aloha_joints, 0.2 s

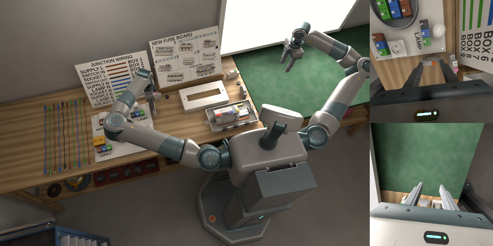R joints 106 54 -86 104 -77 104 -42, 565 -331 238, 0 -1 -100, -100 -7 0, 56. L joints 118 65 -124 102 -81 80 127, 558 468 98, -1 1 -100, 100 8 -1, 56. Torso joints 617. Base. Camera -301 381 1408, 46 -6 -88, -18 -98 -3
[2.068, 1.138, -2.169, 1.784, -1.407, 1.401, 2.219, 0.44, 1.845, 0.944, -1.493, 1.823, -1.342, 1.819, -0.725, 0.44, 0.617, 0.000, 0.000, 0.000]

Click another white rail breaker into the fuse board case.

[2.052, 1.140, -2.170, 1.782, -1.409, 1.382, 2.216, 0.44, 1.845, 0.944, -1.493, 1.823, -1.342, 1.819, -0.725, 0.44, 0.617, 0.000, 0.000, 0.000]
